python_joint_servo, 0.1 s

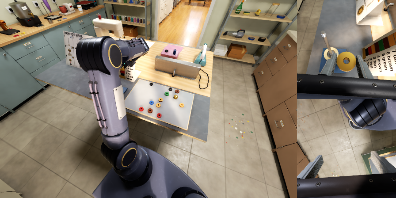R joints -32 -30 -3 104 -21 115 22, 179 -279 350, 0 0 -100, 0 100 0, 110. L joints -1 22 -23 84 -59 71 -80, 436 549 225, -13 69 -71, 98 18 0, 43. Torso joints 505. Camera 33 44 653, 51 36 -78, 57 -82 0
right.servo_j([-0.567, -0.523, -0.053, 1.807, -0.364, 2.013, 0.392])
right.gripper.move(0.110)
left.servo_j([-0.012, 0.376, -0.402, 1.458, -1.029, 1.245, -1.392])
left.gripper.move(0.043)
torso.move(0.505)

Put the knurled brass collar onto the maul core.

left.servo_j([0.005, 0.316, -0.428, 1.396, -1.003, 1.348, -1.438])
left.gripper.move(0.033)
